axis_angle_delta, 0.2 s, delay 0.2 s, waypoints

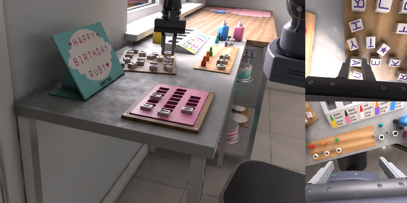R 365 -96 269, 0 0 -100, 0 -100 0, 110. L 509 166 31, 0 0 -100, 92 40 0, 25. Camera 16 1236 322, 42 -82 -39, -88 -48 6

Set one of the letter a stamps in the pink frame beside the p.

right position: 0.0 0.0 0.0; rotation: -0.02 -0.04 -1.00 0.5
left position: -0.3 0.7 2.8; rotation: -0.20 -0.55 -0.81 0.7; gripper: 1.6
